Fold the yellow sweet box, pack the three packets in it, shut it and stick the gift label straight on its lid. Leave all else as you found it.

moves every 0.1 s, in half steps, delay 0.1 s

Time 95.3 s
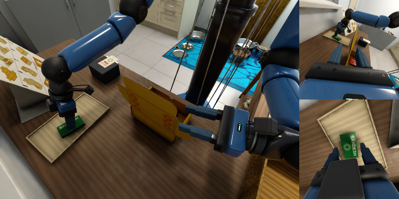C551 R421626321478596481435500576068e487546387 L521576297413520545543483589043e606568343

R500530500
hold
R500500500500500500497
hold
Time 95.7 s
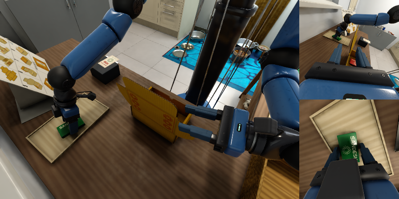C551 R420633321478596481435500576065e484541384 L521576297413520545543483589043e606568343

R500498500500500500497
hold
R500500500500500500497
hold
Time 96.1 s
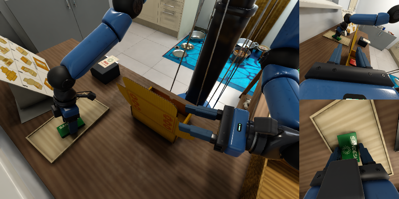C551 R420633321478596481435500576059e484540383 L521576297413520545543483589043e606568343

R502498502500500500497
hold
R500500500500500500497
hold
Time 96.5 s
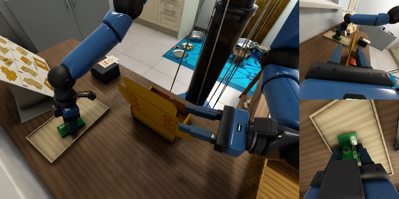C551 R421633322478596481435500576055e484541384 L521576297413520545543483589043e606568343

hold
R500498500
R500482500
R500460502
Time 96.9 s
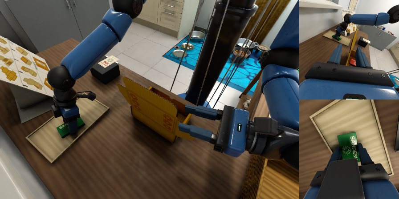C551 R420633321478596481435500576054e484541383 L521576297413520545543483589043e606568343

R508444511
R515434520
R525438535
R539456557500498500500
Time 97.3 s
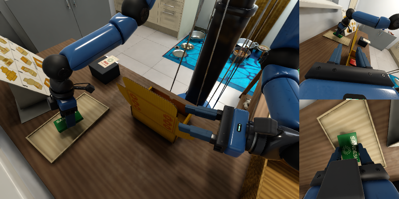C551 R422621323478596481435500576054e490550390 L521576297413520545543483589043e606568343

R554476577500494500500
R564486594500494500500
R572490603500494500500
R580490601500494500500
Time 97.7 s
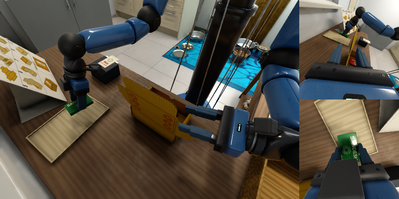C551 R433614339478596480433500574054e504563406 L521576297413520545543483589043e606568343

R587486592500494500500
R595482583502494500500
R602480572502494500500
R603482555500494498500
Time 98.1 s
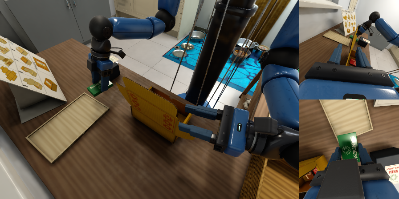C551 R452611359479595479430500571054e522570424 L521576297413520545543483589043e606568343

R604484535500494498500
R604492495502494500500
R603502456502494500500
R601506430500494498500 L500500498
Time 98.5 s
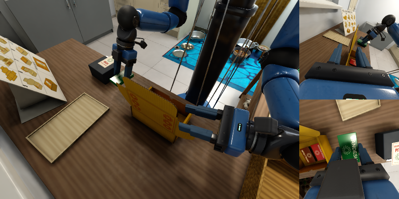C551 R474607366480596478427500568054e536571438 L521576297413520545543484589043e606568343

R601508420500494498500
R603508416500494500500
R603508416500494500500
R603508416500492498500
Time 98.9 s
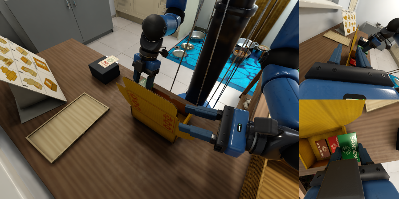C551 R496609350480596478424499565054e533571437 L521576297413520545543483589043e606568343

R599508420
R565504448498496498500
R525502478
hold
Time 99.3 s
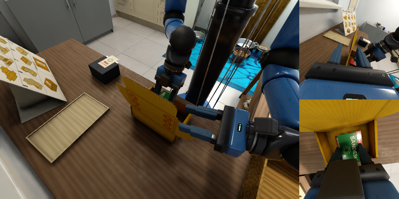C551 R515610335481596477421499562054e531571427 L521576297413520545543483589043e606568343

hold
R500534500500500500490 L496498513515502492500
R500566500500500500490 L489498522526504486500
R500578500500500500490 L476500528517512489500
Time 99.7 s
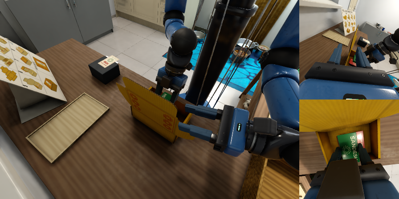C551 R516613335482596477421500562054e531571427 L521576298414520547543478588043e605567342

R500574500 L462500532506522497500
R500556500 L457500535502528500500
R500534502500498500511 L460498532500526500460
R500514502 L477498520500516500460
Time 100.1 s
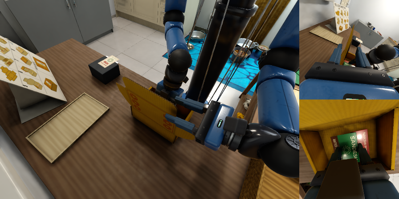C551 R516628335482596477421500562054e531571428 L513576305423520560554469579043e600565338

R502502502500500500500 L493498507500506500460
R502498500
L502500500500498500465
hold
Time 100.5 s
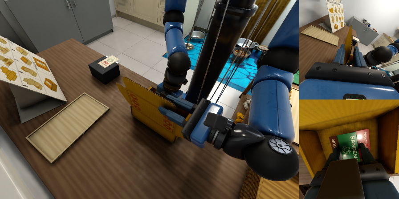C551 R516630335482596477421500561065e531571428 L510576307427520566559470574020e597564335

L500500500500500500500
hold
R500492500
R500448500
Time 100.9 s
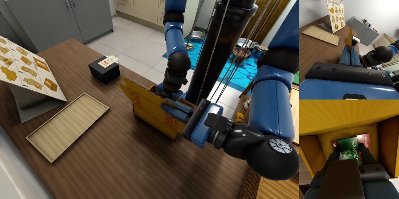C551 R516630335482596477421500561065e531571428 L510576307427520565559470575006e597564336

R498406502500502498500
R492400511501506492500
R481418523499514482487 L502498502
R463446538493528467500 L505500505496500503500
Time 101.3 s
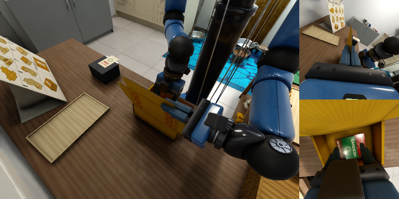C551 R515614336484596477422502563065e531571428 L510576307427520565559470575006e597564336

R449472550489538451500 L507502509493500505500
R442484559487544443500 L510502513493502505500
R440484559489544439500 L510502515493502505500
R442486559491542439500 L510502515493500505500
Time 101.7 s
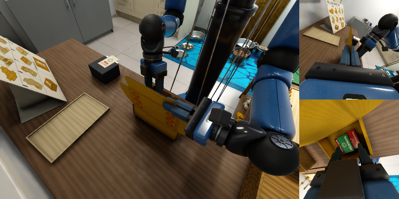C551 R505606346510595471447530579052e532571433 L512576308426520564560475576006e598565338

R442486555491542437500 L510504513495500505500
R442484543492540434500 L505506507496502503500
R444484531494540434500
R448486518496540434500
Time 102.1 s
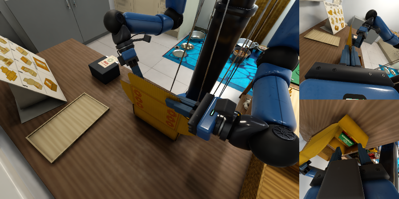C551 R492603357542579456494551586052e530571431 L513576311425521563561482577006e600566341

R453488507496540432500
R452488501496538432500
R449486499498540430500
R447484498500540429500
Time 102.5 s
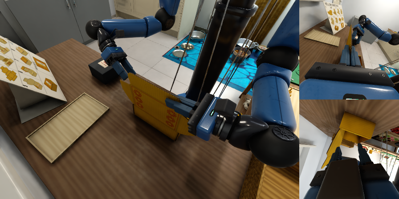C551 R481600360560549438545543578052e519570427 L513576311425521563561482577006e600566341

R446486492502538433500
R441488468505528451500
R437490445505516469500
R436490421510508482500
